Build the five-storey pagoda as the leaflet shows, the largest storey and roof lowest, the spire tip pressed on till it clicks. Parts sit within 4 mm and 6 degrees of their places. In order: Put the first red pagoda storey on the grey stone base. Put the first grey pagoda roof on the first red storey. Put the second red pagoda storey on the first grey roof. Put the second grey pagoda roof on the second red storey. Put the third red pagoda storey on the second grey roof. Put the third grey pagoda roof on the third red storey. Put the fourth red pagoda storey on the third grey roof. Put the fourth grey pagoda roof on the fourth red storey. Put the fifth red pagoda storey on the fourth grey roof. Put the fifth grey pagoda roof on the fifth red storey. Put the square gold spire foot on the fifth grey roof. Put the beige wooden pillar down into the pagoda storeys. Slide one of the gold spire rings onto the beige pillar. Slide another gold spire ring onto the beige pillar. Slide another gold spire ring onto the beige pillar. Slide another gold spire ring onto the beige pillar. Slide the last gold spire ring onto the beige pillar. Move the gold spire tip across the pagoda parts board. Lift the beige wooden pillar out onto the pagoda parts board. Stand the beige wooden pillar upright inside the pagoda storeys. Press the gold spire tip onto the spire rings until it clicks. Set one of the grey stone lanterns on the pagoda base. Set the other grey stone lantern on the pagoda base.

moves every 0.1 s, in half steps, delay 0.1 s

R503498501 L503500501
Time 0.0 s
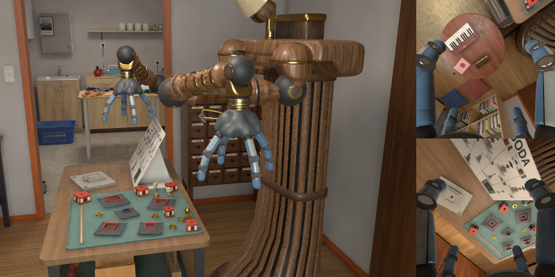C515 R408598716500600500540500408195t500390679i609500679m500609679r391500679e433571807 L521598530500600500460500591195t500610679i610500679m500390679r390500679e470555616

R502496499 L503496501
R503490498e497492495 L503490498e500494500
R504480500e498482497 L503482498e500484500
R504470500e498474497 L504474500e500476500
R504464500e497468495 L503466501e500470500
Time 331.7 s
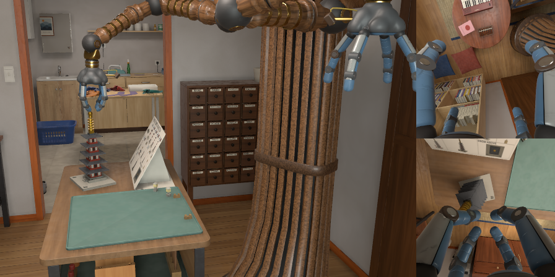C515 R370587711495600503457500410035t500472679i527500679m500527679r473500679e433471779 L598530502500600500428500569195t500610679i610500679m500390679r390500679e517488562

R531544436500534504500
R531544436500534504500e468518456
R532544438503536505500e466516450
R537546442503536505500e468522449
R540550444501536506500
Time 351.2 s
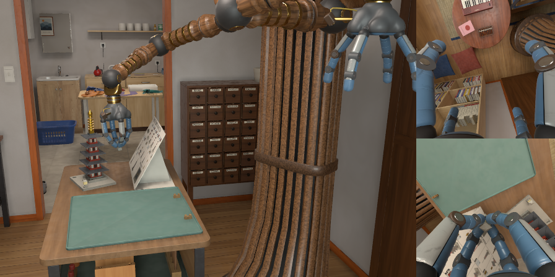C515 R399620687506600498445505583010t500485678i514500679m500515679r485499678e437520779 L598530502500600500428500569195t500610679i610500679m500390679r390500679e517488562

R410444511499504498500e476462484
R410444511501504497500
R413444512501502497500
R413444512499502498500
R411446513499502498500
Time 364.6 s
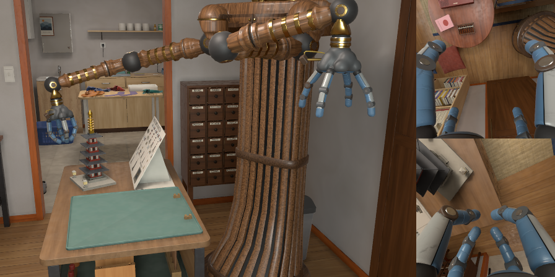C515 R315637763515599497445511583037t500472679i528500679m500528679r472500679e398542798 L598557564500600500422500563195t500610679i610500679m500390679r390500679e512516618

done
